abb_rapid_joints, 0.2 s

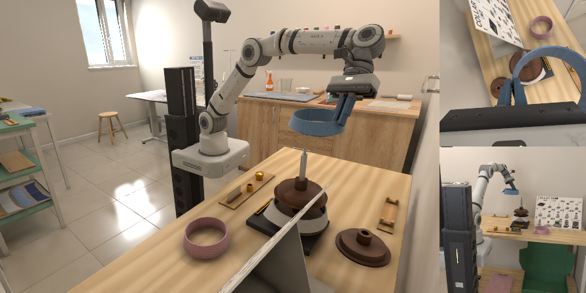R joints 10 35 58 -33 87 104, 662 -228 328, -9 -53 -84, -94 34 -11, 5. Torso joints 404. Base. Camera 774 -897 500, -56 74 -36, 80 59 -3
MoveAbsJ [9.9,34.9,58.5,-32.8,87.1,103.6], vmax, fine, tool0;
g_MoveTo 5.3;
Set_torso [403.7];
Set_base [0.0,0.0,0.0];

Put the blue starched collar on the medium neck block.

MoveAbsJ [12.5,27.9,69.5,-30.6,71.3,87.1], vmax, fine, tool0;
g_MoveTo 0.4;
Set_base [0.2,0.0,0.0];
